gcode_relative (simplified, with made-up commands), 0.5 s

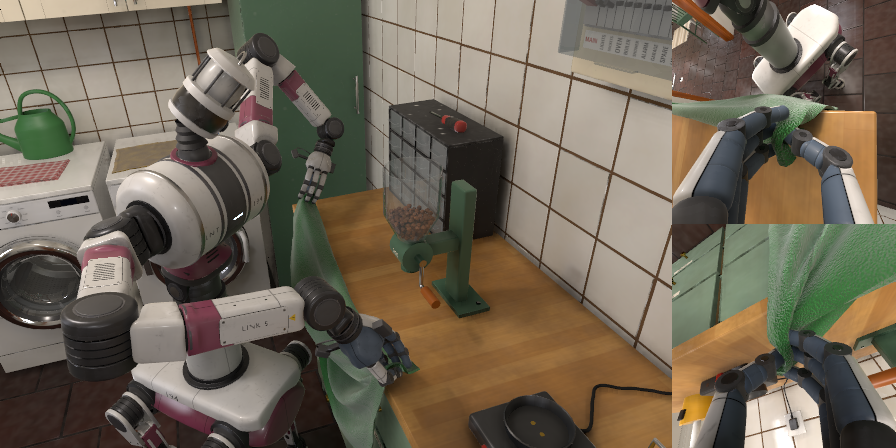R 663 -139 943, 42 40 -82, -43 88 21, 1, tips 0 -6 142, 23 6 145, 0 13 147, -23 3 144. L 133 424 943, -5 -66 -75, -62 61 -49, 2, tips 0 6 142, 23 -4 144, 0 -14 148, -23 -5 145. Camera 920 -774 1640, -44 76 -49, 88 47 -6

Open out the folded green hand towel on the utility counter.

T1 G91 G1 X39.8 Y37.0 Z-6.7 A-2.6 B4.8 C-1.1 S0.0
T2 G91 G1 X39.0 Y37.5 Z-6.6 A13.2 B1.2 C2.5 S0.6
